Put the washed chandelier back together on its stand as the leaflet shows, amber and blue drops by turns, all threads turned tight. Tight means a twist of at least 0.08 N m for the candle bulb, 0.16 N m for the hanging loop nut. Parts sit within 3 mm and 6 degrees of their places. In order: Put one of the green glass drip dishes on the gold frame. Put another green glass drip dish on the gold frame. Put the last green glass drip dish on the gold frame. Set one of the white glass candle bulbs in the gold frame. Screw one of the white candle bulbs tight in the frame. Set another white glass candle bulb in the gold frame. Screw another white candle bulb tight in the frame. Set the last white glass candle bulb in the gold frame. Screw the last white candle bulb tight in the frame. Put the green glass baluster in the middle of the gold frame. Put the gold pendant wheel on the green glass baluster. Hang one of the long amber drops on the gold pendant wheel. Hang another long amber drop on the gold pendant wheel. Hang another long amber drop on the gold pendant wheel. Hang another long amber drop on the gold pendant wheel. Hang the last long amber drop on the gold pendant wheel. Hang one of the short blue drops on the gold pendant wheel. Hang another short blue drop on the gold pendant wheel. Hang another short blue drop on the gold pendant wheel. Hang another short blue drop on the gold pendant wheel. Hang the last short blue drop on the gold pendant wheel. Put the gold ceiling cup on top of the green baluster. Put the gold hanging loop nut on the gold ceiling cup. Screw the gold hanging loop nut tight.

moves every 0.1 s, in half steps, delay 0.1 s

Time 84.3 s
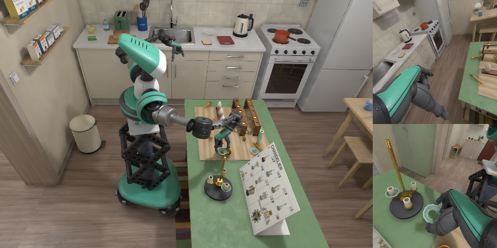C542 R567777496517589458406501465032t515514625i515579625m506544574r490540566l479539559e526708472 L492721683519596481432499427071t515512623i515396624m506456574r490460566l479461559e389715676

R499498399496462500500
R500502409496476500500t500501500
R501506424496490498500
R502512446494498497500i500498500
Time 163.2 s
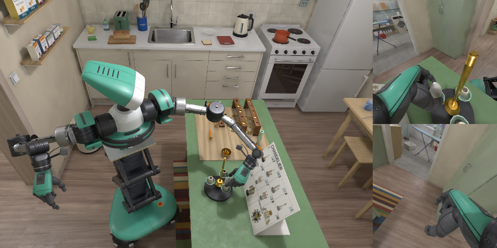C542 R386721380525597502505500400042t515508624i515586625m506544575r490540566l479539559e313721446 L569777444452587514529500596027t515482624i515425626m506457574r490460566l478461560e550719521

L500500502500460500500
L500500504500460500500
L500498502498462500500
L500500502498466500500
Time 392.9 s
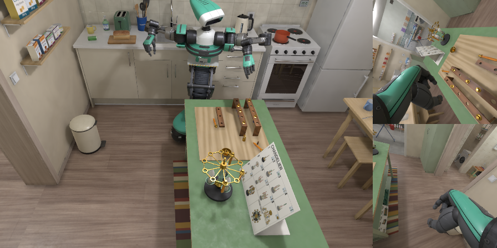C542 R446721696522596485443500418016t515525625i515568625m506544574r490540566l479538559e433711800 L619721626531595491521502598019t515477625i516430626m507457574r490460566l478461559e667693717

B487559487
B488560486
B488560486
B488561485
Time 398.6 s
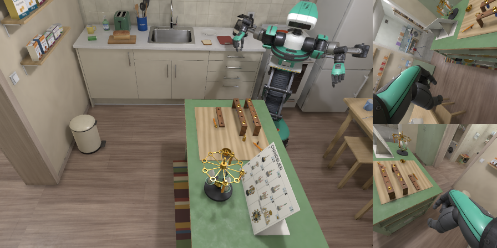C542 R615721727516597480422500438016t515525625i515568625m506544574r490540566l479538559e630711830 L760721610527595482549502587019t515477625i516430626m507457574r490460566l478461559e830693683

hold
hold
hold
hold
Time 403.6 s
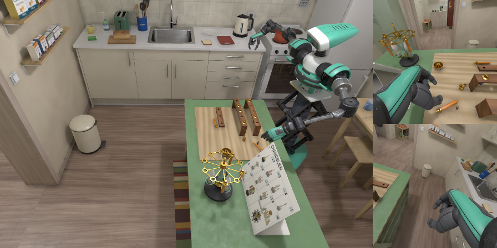C542 R644721737495596474402500520016t515525625i515568625m506544574r490540566l479538559e732711792 L638776529475585547589501545019t515477625i516430626m507457574r490460566l478461559e751718542

L538600460525490514500
L533588467515494510500
L528572477
L519550488e499538510
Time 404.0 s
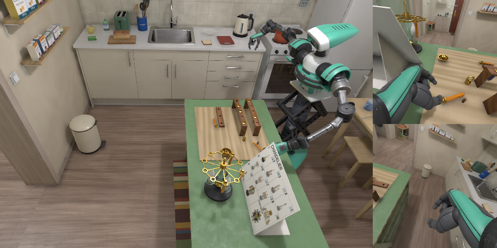C542 R644721737495597474402500520016t515525625i515568625m506544574r490540566l479538559e732711792 L646796521467575557587501550019t515477625i516430626m507457574r490460566l478461559e752732544

L513536495e499534508
L506520499
hold
L500500500
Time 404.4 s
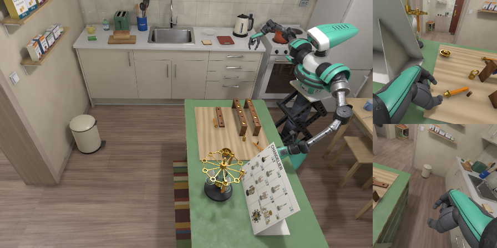C542 R644721737495596474402500520016t515525625i515568625m506544574r490540566l479538559e732711792 L648801521467575557587501550019t515477625i516430626m507457574r490460566l478461559e752736545

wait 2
L499506508
L498516518
L495528528
L491532531502498500500
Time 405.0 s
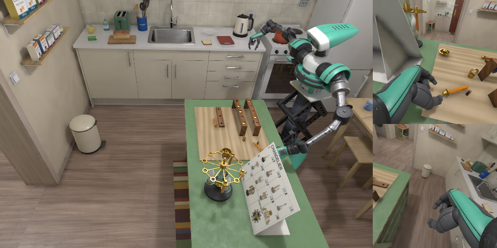C542 R644721737495597474402500520016t515525625i515568625m506544574r490540566l479538559e732711792 L648803523467575557587501550019t515477625i516430626m507457574r490460566l478461559e753737545

L489534531
L488530525e493522509
L490524519e493520509
L493516513
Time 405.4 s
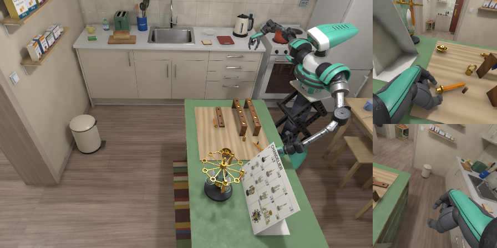C542 R644721737495597474402500520016t515525625i515568625m506544574r490540566l479538559e732711792 L645810529466574558586500550019t515477625i516430626m507457574r490460566l478461559e752740546

L497508506
hold
L500500500
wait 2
Lt500494500i500507500
hold
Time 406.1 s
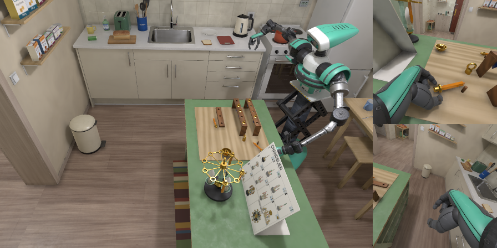C542 R644721737495597474402500520016t515525625i515568625m506544574r490540566l479538559e733711792 L645812530466574558586500551019t515477625i516430626m507457574r490460566l478461559e751742547

Li500507500
Lt500495500i500508500
Lt500496500i500508500
Lt500495500i501508499
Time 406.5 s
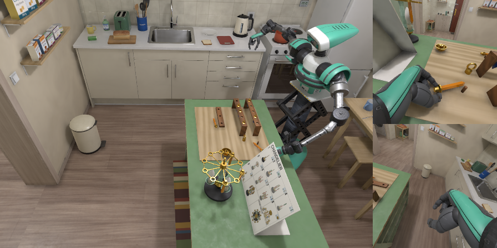C542 R644721737495597474402500520016t515525625i515568625m506544574r490540566l479538559e733711792 L645812530466574558586500551007t515470625i515439626m507457574r490460566l478461559e751742547

Lt500495500i501507499
Lt500495499i501507498
Lt501490496i502511496m500500498r500500498l501500498
Lt501484494i503516493m500500497r500500497
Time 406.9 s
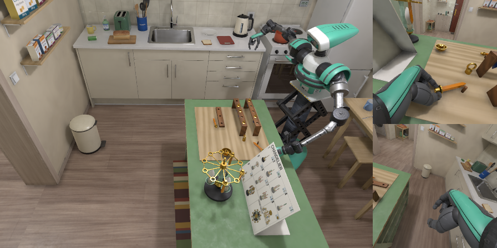C542 R644721737495597474402500520016t515525625i515568625m506544574r490540566l479538559e733711792 L645812530466574558586500551004t515468625i516444626m507457574r490460566l478461559e751742547

Li503516494m500500497l501500497
Lt502483495m500500497r500500497
L500496500496500498500m500500497r500500497l500500498
L500492502492500495500i502517494m500500497l500500498
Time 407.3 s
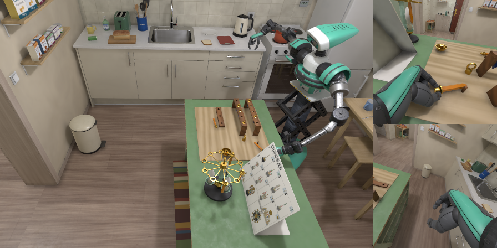C542 R644721737495597474402500520016t515525625i515568625m506544574r490540566l479538559e733711792 L645812530466575557586500551002t515467624i517444626m507456570r490460562l479460556e751742547

L498484502487500493500t502483494i502517493m500500497r500500497l500500498
L498478504483500490500i503518493m500500497l500499498
L495472506477500488500m500500497r500499497l500499498
L495472510475502486500t503482494m500500497l500499498
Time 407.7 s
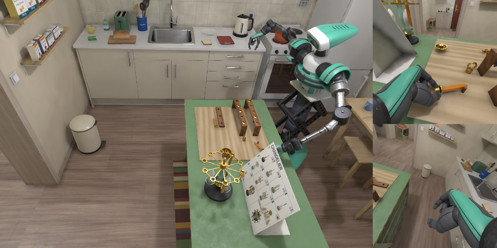C542 R644721737495597474402500520016t515525625i515568625m506544574r490540566l479538559e733711792 L644809530471582550586500551002t515467624i516445626m507456566r490460559l479460554e752735545

L495472510475502486500r500499498l500499498
L495472510475500486500
L493474511475500486500m500499499r500499499l500499499
L493474511475500486500
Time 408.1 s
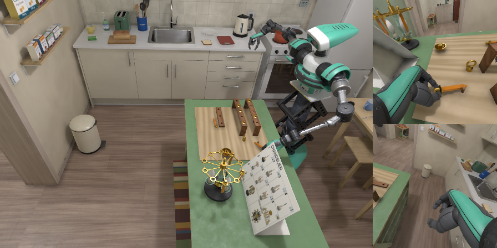C542 R644721737495597474402500520016t515525625i515568625m506544574r490540566l479538559e733711792 L643803532479591535587501550002t515467624i517445626m507456564r490459557l478459552e751727543

L493476513475500486500
L493474513475500486500r499499499e486476499
L492476515475500486500
L490476515475500486500
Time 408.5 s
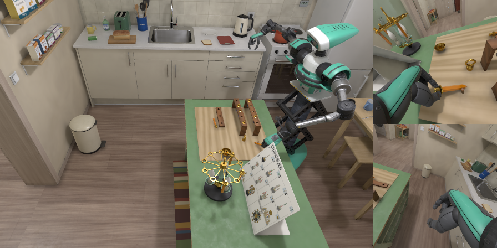C542 R644721737495597474402500520016t515525625i515568625m506544574r490540566l479538559e732712792 L642799534489598519587500549003t515467624i517445626m507455563r490458556l478458551e749722543

L490478519475500486500
L488478519475500486500
L488482519475500484500
L488482519475500484500
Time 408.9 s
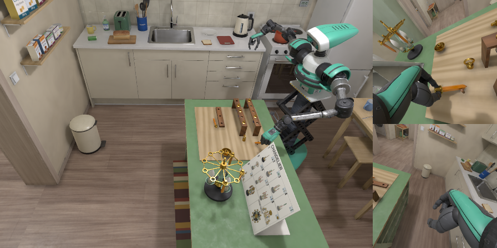C542 R644721737495597474402500520016t515525625i515568625m506544574r490540566l479538559e732711792 L641795537499600502587500549003t515467624i517445626m507455563r490458556l478458551e744720544

L488482521475500486500
L488482521475500486500
L488482521475500486500
L490484523473500485500t504482494r500499500
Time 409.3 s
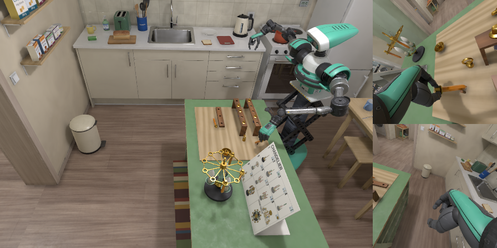C542 R644721737495597474402500520016t515525625i515568625m506544574r490540566l479538559e732711792 L639791540509598485587499549003t515467624i517445626m507455563r490458556l478458551e736719546

L488482523473500485500e456486520
L486482525475500486500
L487474527481500488500
L489458533489500493500
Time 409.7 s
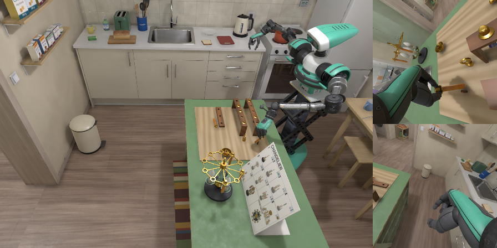C542 R644721737495597474402500520016t515525625i515568625m506544574r490540566l479538559e732711792 L636787544519593468587500550003t516467624i517445626m507455563r490457556l478458551e728717550

L490434539
L494414546
L497402548500506498500e493458505
L501394550498512498500
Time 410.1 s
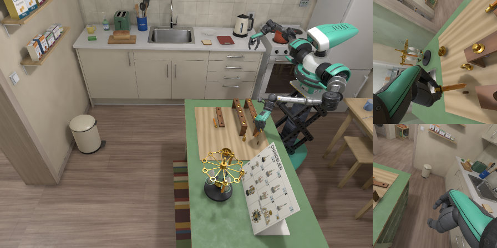C542 R644721737495597474402500520016t515525625i515568625m506544574r490540566l479538559e732711792 L635774552520591464587500549003t516467624i517445626m507455563r490457556l478458551e726711551

L503392553496520498500
L505394553494528495500
L505394551492532495500
L507394551490534497500e512456503
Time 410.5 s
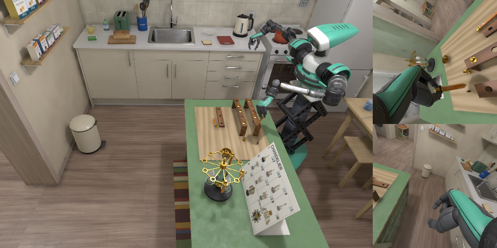C542 R644721737495597474402500520016t515525625i515568625m506544574r490540566l479538559e733711792 L635755561517590460593500538003t516467624i517445626m507455563r490457556l478458551e727705551

L509394553490536497500e510454505
L509394555492538497500e507458507
L508396559492538497500e507462507
L510398559490538499500e505460511
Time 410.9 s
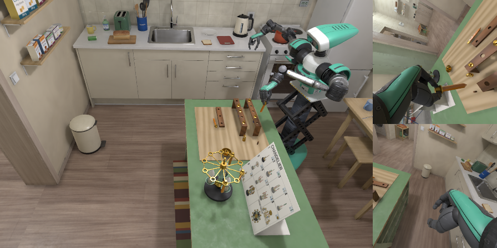C542 R644721737495596474402500520016t515525625i515568625m506544574r490540566l479538559e732711792 L636730573505586450600500510003t516467624i517445626m507455563r490457556l478458551e729695552

L512400563490538501500
L512402565492538501500
L513412572492538501500
L513424576492536501500
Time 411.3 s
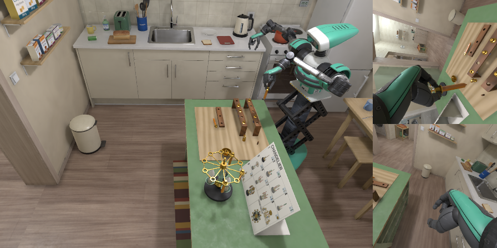C542 R644721737495597474402500520016t515525625i515568625m506544574r490540566l479538559e732711792 L638712584492583445599500486003t516467624i517445626m507455563r490457556l478458551e730689554

L513450576492532501500
L511480569494526501500
L509502551496518502500
L503504526e500492504
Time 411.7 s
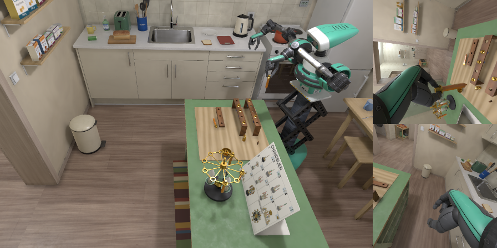C542 R644721737495596474402500520016t515525625i515568625m506544574r490540566l479538559e732711792 L640702601477579443593500462003t516467624i517445626m507455563r490457556l478458551e727685558

hold
hold
L502502498
L502504500500502500500
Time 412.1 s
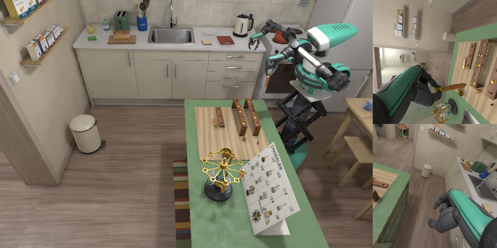C542 R644721737495597474402500520016t515525625i515568625m506544574r490540566l479538559e732711792 L640702603476579443592500461003t516467624i517445626m507455563r490457556l478458551e728684558

L503524514498508500500
L503544526498516502500
L504548524496516502500
L503538514498512502500
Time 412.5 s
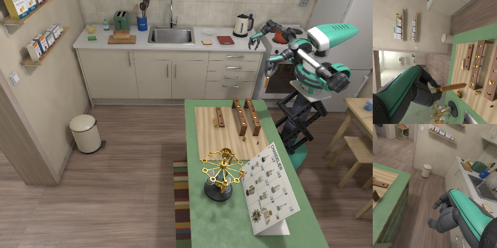C542 R644721737495597474402500520016t515525625i515568625m506544574r490540566l479538559e732711792 L641708606472578444589500454003t516467624i517445626m507455563r490457556l478458551e727687556

L501520506
hold
L502498500500502500500
hold
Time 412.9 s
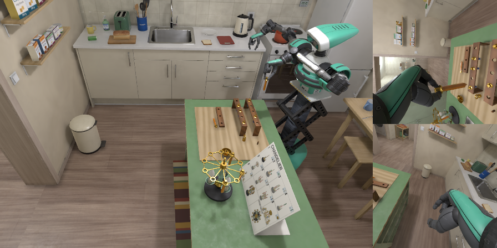C542 R644721737495597474402500520016t515525625i515568625m506544574r490540566l479538559e732711792 L641712607469577445587500451003t516467624i517445626m507455563r490457556l478458551e728688556

hold
L500500500 B499499501
B497497505
B495493512
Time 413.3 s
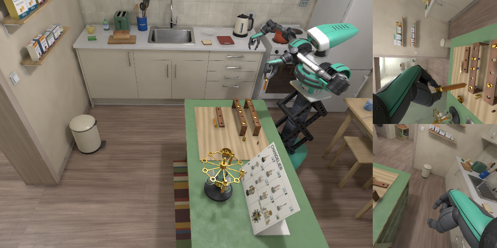C542 R644721737495597474402500519016t515525625i515568625m506544574r490540566l479538559e732711792 L641712607469577445587500450003t516467624i517445626m507455563r490457556l478458551e728688556

B492489520
B488484527
B485481533
B483477540
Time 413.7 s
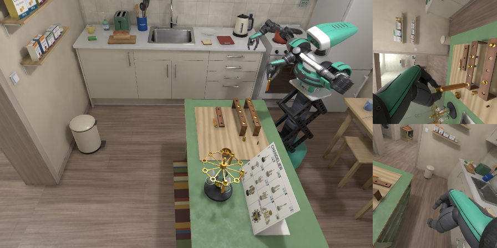C542 R642721736497597474401500512016t515525625i515568625m506544574r490540566l479538559e726711798 L648712606473578443590500457003t516467624i517445626m507455563r490457556l478458551e739688561

B481473546
B478470551
B476467556
B474464561
